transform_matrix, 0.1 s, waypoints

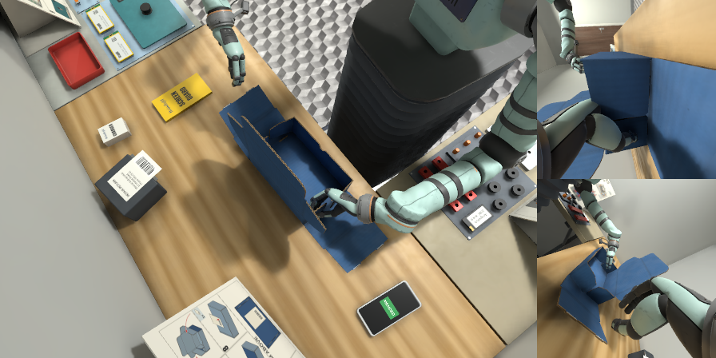R 481 -137 146, 28 32 -90, 3 94 35, 18, tips 13 24 104, 18 54 105, 3 55 105. L 464 230 32, 77 -2 -64, -12 98 -18, 0, tips 14 -35 104, 18 -44 105, 4 -46 105. Base. Camera 616 355 841, -11 -30 -95, -88 48 -5
right matrix: -0.959 0.032 0.282 0.481 0.127 0.938 0.323 -0.137 -0.254 0.345 -0.903 0.146; gripper: 0.018; thumb: 0.013 0.024 0.104; index: 0.018 0.054 0.105; middle: 0.003 0.055 0.105
left matrix: -0.629 -0.125 0.767 0.464 -0.215 0.976 -0.018 0.230 -0.747 -0.176 -0.641 0.032; gripper: 0.000; thumb: 0.014 -0.035 0.104; index: 0.018 -0.044 0.105; middle: 0.004 -0.046 0.105
base: 0.000 0.000 0.000

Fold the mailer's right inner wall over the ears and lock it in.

right matrix: -0.941 0.121 0.316 0.485 0.236 0.903 0.359 -0.165 -0.242 0.412 -0.878 0.133; middle: 0.003 0.054 0.105
left matrix: -0.621 -0.119 0.775 0.465 -0.211 0.977 -0.020 0.231 -0.755 -0.176 -0.632 0.027; thumb: 0.021 -0.065 0.086; index: 0.015 -0.021 0.092; middle: 0.004 -0.031 0.097
